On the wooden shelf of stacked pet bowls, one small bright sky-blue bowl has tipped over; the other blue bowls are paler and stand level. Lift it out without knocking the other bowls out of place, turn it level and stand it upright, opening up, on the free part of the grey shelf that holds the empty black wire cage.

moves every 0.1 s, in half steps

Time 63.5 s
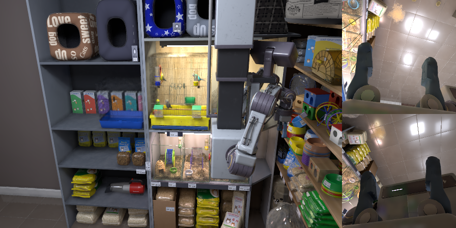C519 R629632557500600500488500401072e588579509 L649635656500600500488500401072e609581613

hold
B499503497
B496512491
B492524482
B488537473
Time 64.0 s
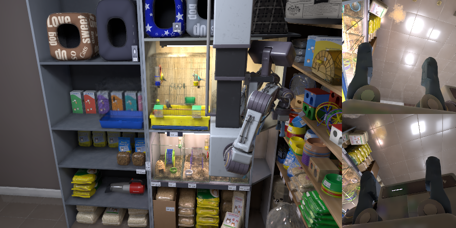C519 R628632561500600500484500401072e585579514 L651636660500600500484500401072e609581617

B485547464
B483555458
B482560454
B481563452
B481563452
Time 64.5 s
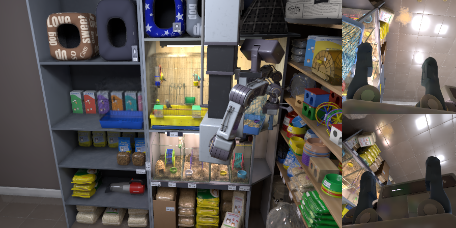C519 R623632583500600500469500405072e574579541 L662635676500600500469500405072e613581639

B482561454
B484556458
B486549463
B488539470
B491527478
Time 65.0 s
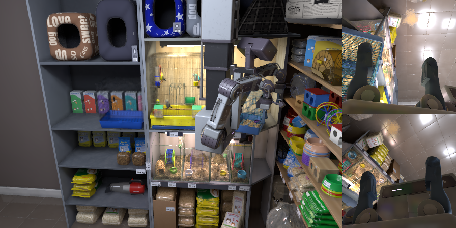C519 R622632602500600500456500410072e567579569 L673635689500600500456500410072e621581661

B495515488
hold
hold
hold
hold
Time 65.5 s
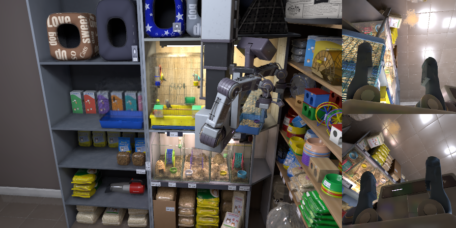C519 R622632603500600500455500411072e567579573 L674635690500600500455500411072e622581663

hold
hold
L507506504500498497470
L514514509501494493500
L528528516500488487500
L540540523501484480500
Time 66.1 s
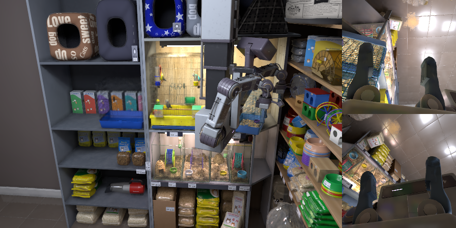C519 R622632603500600500455500411072e567579573 L677637691503600500458501409066e623582662

L554554529500480472500
L558562533503476466500
L558564533504474461500
L557562532505474460500
L552560531506474458500
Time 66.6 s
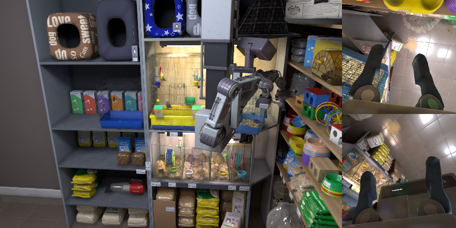C519 R622632603500600500455500411072e567579573 L688650697526597503475510404042e631587657

L549558528508476460500
L545554524509476458500
L543552520509478458500
L540550521508478457500
L539548519508480457500
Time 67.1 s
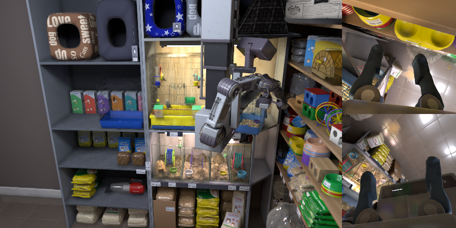C519 R622632603500600500455500411072e567579573 L698662702551585514496519402042e636593652

L534544518508480457500
L533542517509482455500
L531538516509484455500
L531534519509488455500e536554478
L533530517509492455500e540560484
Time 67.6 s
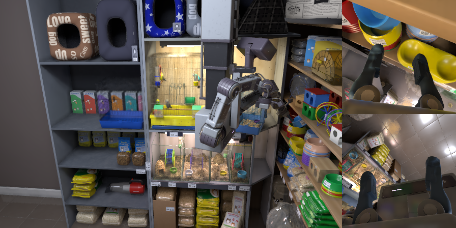C519 R622632603500600500455500411072e567579573 L706670707572564526515523404042e643601648

L533528520509494455500
L536522520507500454500
L539518522504506454500
L543510526505514457500
L547504531504520461500
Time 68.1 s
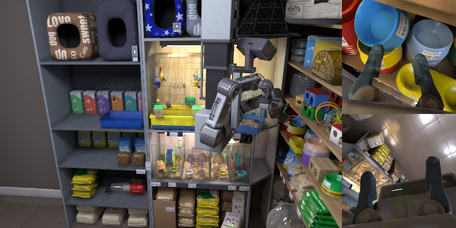C519 R622632603500600500455500411072e567579573 L714675711589537528521522405042e652613650

L547496534501524467500
L543492533501526474500
L532492527499522483500
L521494518499518492500
L511496509
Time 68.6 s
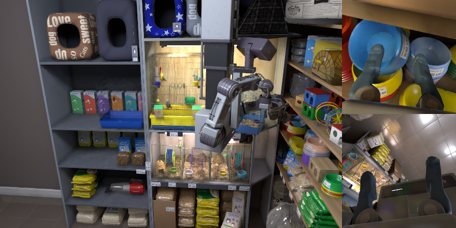C519 R622632603500600500455500411072e567579573 L722674717597521513509519402042e659626659

L505498504500506497500
hold
hold
hold
L506504500500502500500
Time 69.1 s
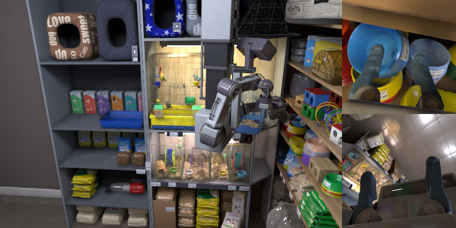C519 R622632603500600500455500411072e567579573 L722673718597520511507519402042e660628660

L510510501502508501500
L517520504502516501500
L523526504503526503500
L523530504503532505500
L520532501505536507500
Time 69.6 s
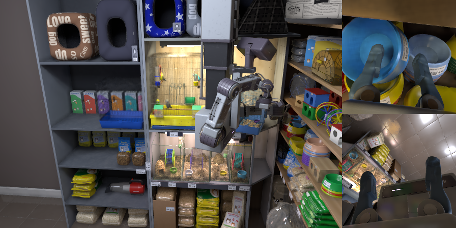C519 R622632603500600500455500411072e567579573 L727678718598522496491521403042e662638664

L516530500505536509500
L510526501506534508500
L504518498505528507500
L498512499502520504468
L498506499
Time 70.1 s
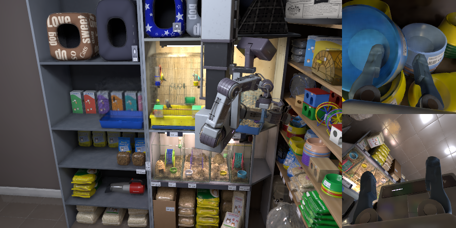C519 R622632603500600500455500411072e567579573 L728682718593527477470523407042e662653672

L503504500
hold
hold
hold
hold
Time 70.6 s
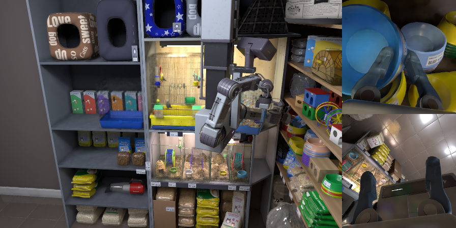C519 R622632603500600500455500411072e567579573 L729683718593527476469523408016e662653673

hold
L498496499503500497493
L497490497505500494500
L498482490509498486500
L497476482511496481500
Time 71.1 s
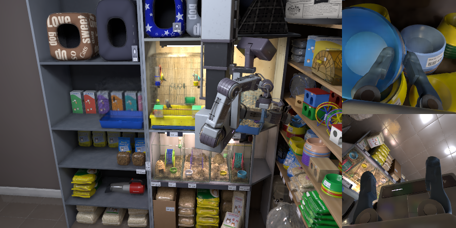C519 R622632603500600500455500411072e567579573 L728681717595523477471527408014e662653672

L496470471515494476500
L494468461516492474500
L491472445515488479500
L487480434514482486500
L482492425510476498500
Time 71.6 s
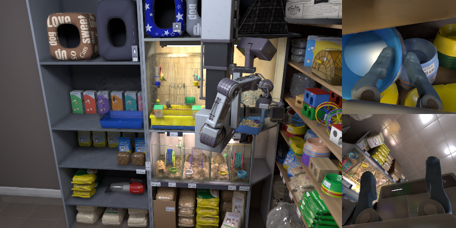C519 R622632603500600500455500411072e567579573 L726675707599511488485541410014e662642660

L477502418505472509500
L470512417500470518500
L467518418494470526500
L463522422490472531500
L461522425487472534500
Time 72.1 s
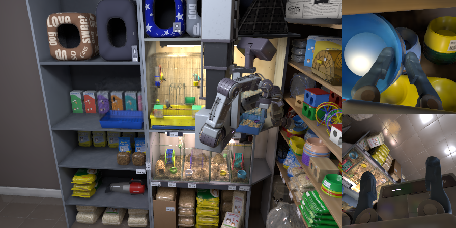C519 R622632603500600500455500411072e567579573 L719678691596525509499538407014e653611657

L458520431487472534500
L458516438486472532500
L457514446487470531500
L455514451487470531500
L452514455486470532500
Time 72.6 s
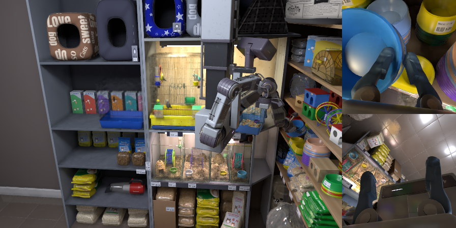C519 R622632603500600500455500411072e567579573 L710682679584548524510530405014e645598658

L448514456486470532500
L447514458486470532500
L445514457486470532500
L444512458486470532500
L442508460486470532500
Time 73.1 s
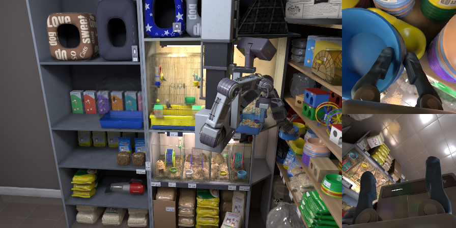C519 R622632603500600500455500411072e567579573 L698684669565568534524524406014e637593654

L444506464487472531500
L450504469488474527500
L464504478490480521500
L476504485493486515500
L486502491
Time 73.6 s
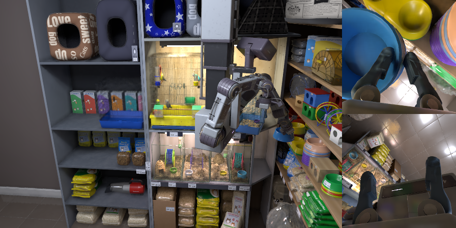C519 R622632603500600500455500411072e567579573 L690685664548580537534522409014e633590654

hold
hold
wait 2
B499499501
B495496503
B489492506
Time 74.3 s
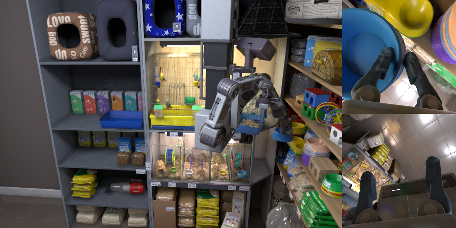C519 R621632603500600500455500411072e566579573 L689685664547580537535522409014e632590654

B483488509
B478484512
B472481515
B467477518
B462474521
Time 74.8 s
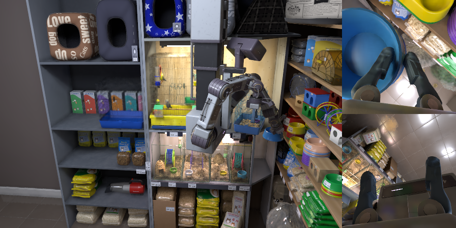C519 R607632604500600500460500409072e553579570 L672685668545580539539522411014e616590655

B458470523
B454467525
B451464528
B447462530
B444460531
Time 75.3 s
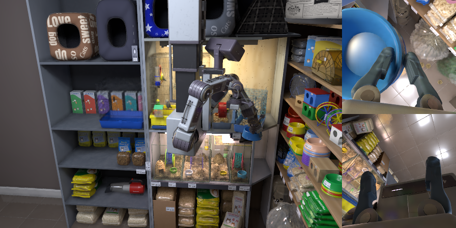C519 R580632602500600500469500405072e529579564 L637685672541580543547522415014e583590654

B442459531
B441458532
B440457533
B440456534
B439455534
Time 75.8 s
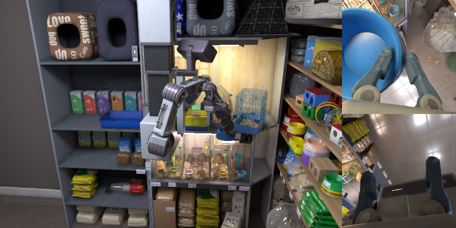C519 R544632597500600500480500402072e499579554 L593685674535580548557522421014e542590649

B440456534
B441457533
L502500501 B443459532
B444460531
B447462529
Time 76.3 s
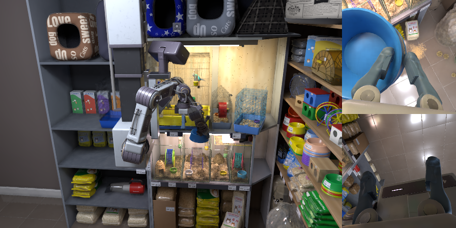C519 R511632588500600500492500400072e471579539 L550685670529580552566522428014e502590640

B450464527
B454467526
B458470524
B462474521
B467477518
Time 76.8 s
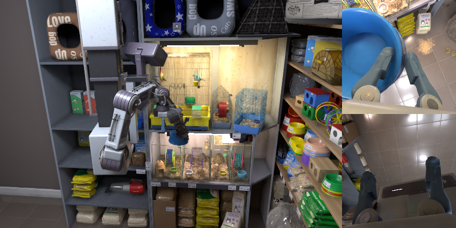C519 R486632578500600500501500400072e451579526 L518685664525580554572522435014e473590629

B472481515
B478484512
B483488509
B488492506
B494496503
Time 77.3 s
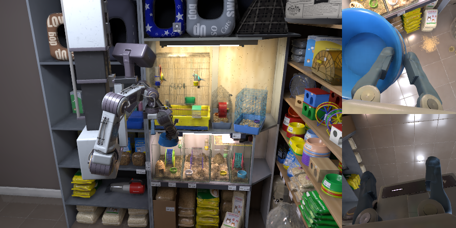C519 R475632573500600500505500400072e442579519 L503685659522580555575522438014e459590623

B497502505
B493509512
B485517523
B477524534
B471530545
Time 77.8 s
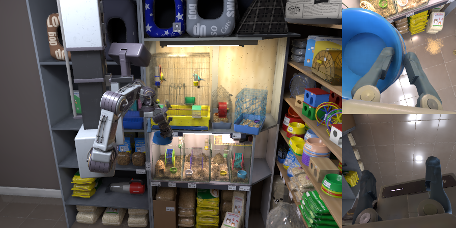C519 R468632582500600500512500401072e438579527 L491685670519580557579522443014e450590631

B465536554
B459541561
B455545566
B452547571
B450548573
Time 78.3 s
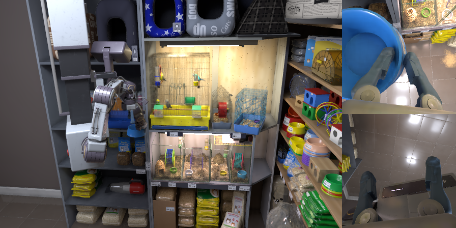C519 R439632614500600500534500406072e422579553 L441685705506580559590522462014e410590658

B450549574
B451548573
B453546570
B456543565
B461540559
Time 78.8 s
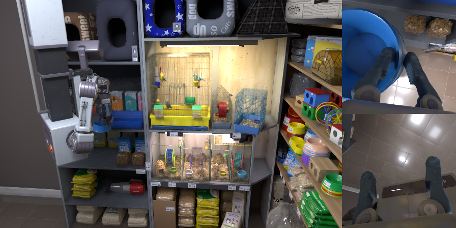C519 R397632641500600500557500418072e397579578 L376685730490580559597522486014e358590676

B466535551
B473529542
B479522532
B487514522
B494506510
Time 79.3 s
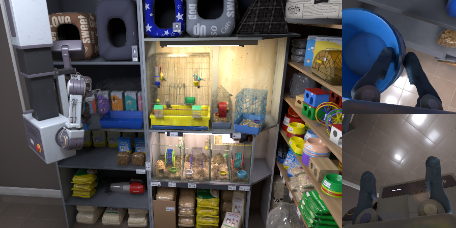C519 R371632651500600500568500427072e381579589 L338685736482580557598522500014e328590680

hold
hold
hold
hold
L498500512500502500500
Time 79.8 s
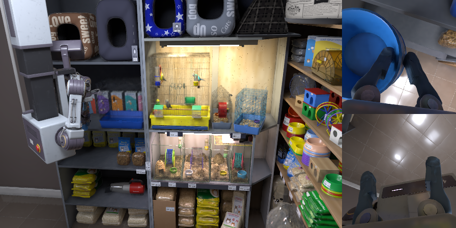C519 R371632651500600500568500427072e381579589 L338685736482580557598522500014e328590680

L494500526500504500500
L489500553500508500500
L484500578501512498500
L481500604501518496500
L477500621501522496500
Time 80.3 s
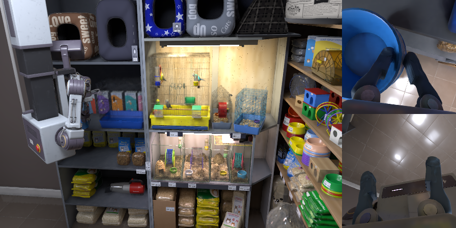C519 R371632651500600500568500427072e381579589 L336685747486581557598521494014e324592686

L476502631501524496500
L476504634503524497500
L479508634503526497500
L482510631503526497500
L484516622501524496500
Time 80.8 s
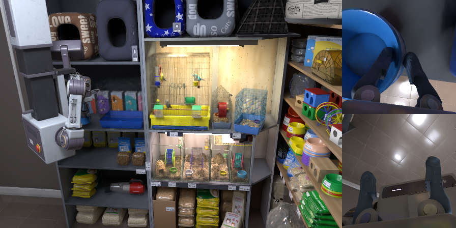C519 R371632651500600500568500427072e381579589 L331687775498581559596519477014e316601700

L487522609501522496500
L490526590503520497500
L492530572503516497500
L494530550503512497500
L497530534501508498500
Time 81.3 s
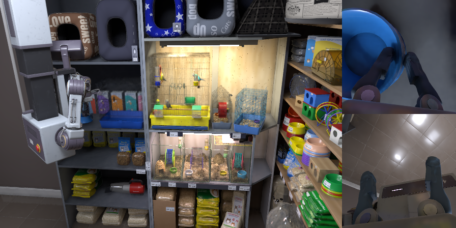C519 R371632651500600500568500427072e381579589 L329692794507581559592517465014e313615711

L500528521
L500524513
L500520506500502500500
hold
hold
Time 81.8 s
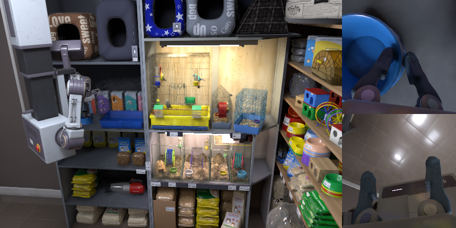C519 R371632651500600500568500427072e381579589 L329696797509580559591517463012e312620713

hold
L501500498500500500500
hold
L501502498500500500507
hold
hold
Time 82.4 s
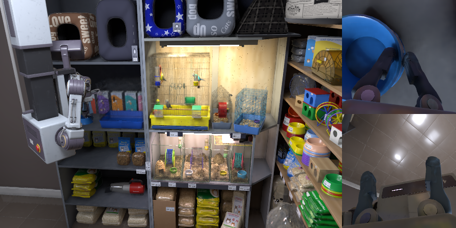C519 R371632651500600500568500427072e381579589 L329695797509580559591517463011e312620712

L500500500
hold
hold
hold
L500500500
hold
hold
hold
L500500500500500500515
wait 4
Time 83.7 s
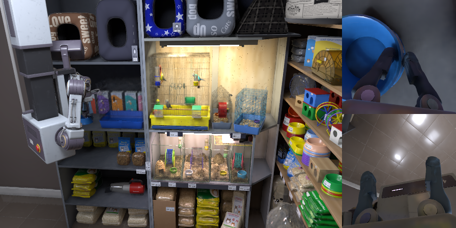C519 R371632651500600500568500427072e381579589 L329695797509580559591517463011e312620712

hold
hold
hold
hold
hold
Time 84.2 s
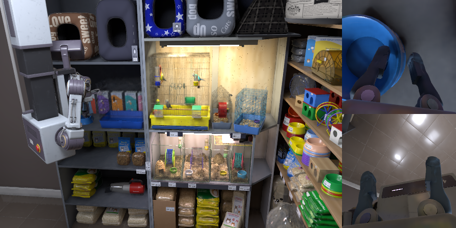C519 R371632651500600500568500427072e381579589 L329695797509580559591517463026e312620712

L500500500500500500516
L500502494
L499504489
L496490473
L495472456
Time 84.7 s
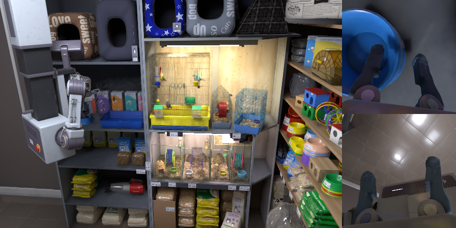C519 R371632651500600500568500427072e381579589 L329695794509580559591517463042e312618712

L492456438
L489450420
L486454405
L484460395
L483472392497500500500
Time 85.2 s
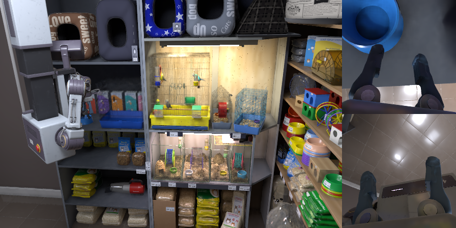C519 R371632651500600500568500427072e381579589 L326685776510580560591517463042e309601702

L482482396
L485490415
L490494440
L495498465
hold
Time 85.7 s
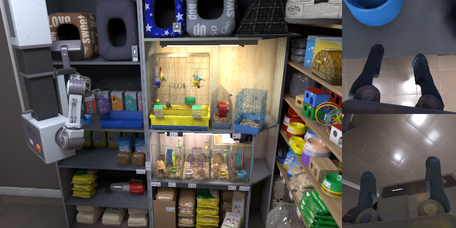C519 R371632651500600500568500427072e381579589 L324683762510580559591517463042e306591694

hold
hold
hold
hold
hold
